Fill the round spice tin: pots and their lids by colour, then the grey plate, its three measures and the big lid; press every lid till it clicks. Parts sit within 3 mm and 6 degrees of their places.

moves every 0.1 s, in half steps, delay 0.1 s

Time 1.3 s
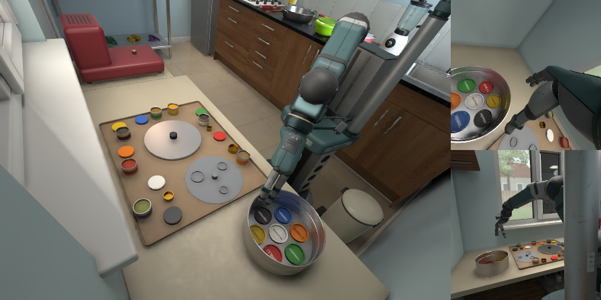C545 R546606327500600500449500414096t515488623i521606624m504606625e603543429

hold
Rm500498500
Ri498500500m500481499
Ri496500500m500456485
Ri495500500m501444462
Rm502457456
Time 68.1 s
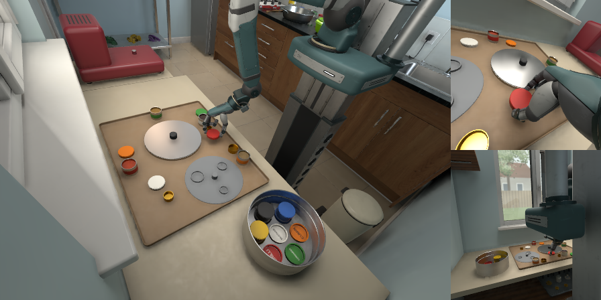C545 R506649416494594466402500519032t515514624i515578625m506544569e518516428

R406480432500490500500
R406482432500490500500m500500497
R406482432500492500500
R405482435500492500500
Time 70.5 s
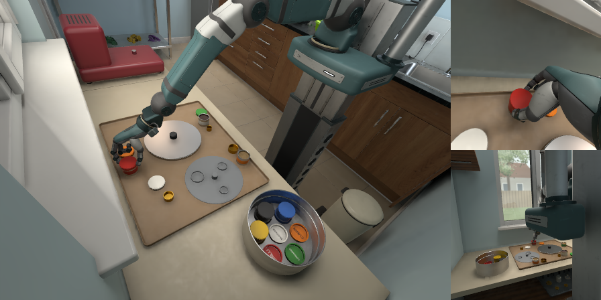C545 R437648368499594465400500503033t515514624i515578625m506545563e521535412

R500502500
hold
hold
R500468500
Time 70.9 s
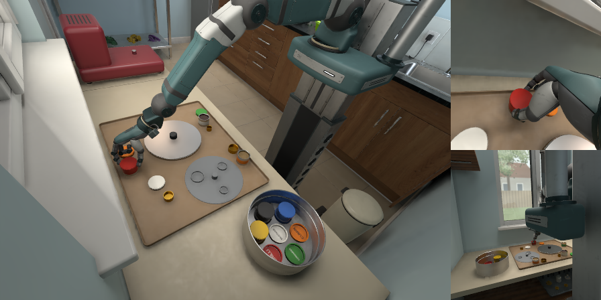C545 R437649368499593464400500503033t515513624i515578625m506545563e521536412

R497438499499502498500
R495444498495506498500
R495478498493508498500
R495498498495506498500
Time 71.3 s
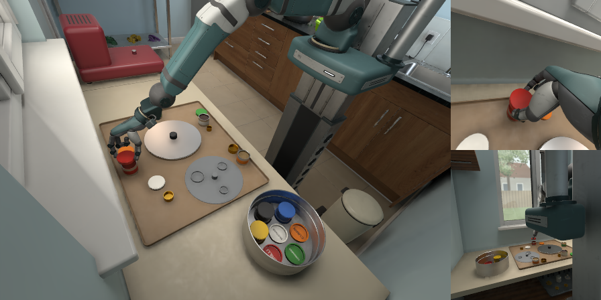C545 R437640368499593463400501506033t515513624i515578625m506545563e521528413

hold
hold
hold
R505518502
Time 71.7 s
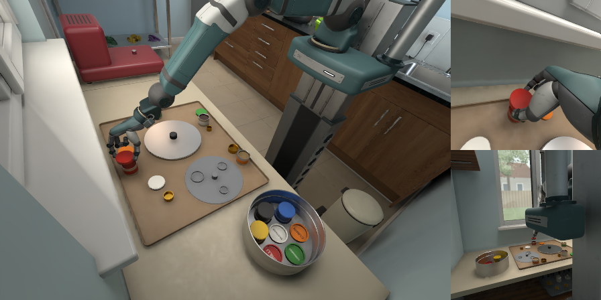C545 R436640367499592461400502508033t515514624i515578625m506545563e521528413

R510536505499500503500
R508540505
R503532503t502514499
R500524500
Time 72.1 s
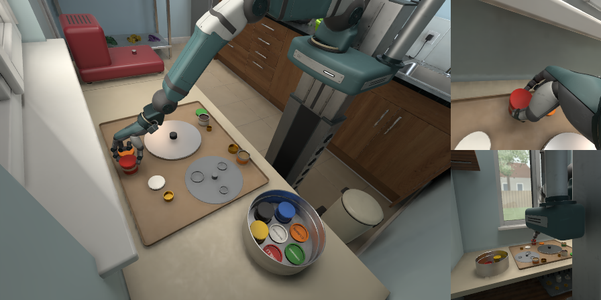C545 R438646368498592461400501508033t515514624i515578625m506545563e521532413

R500518500
hold
hold
R500502500
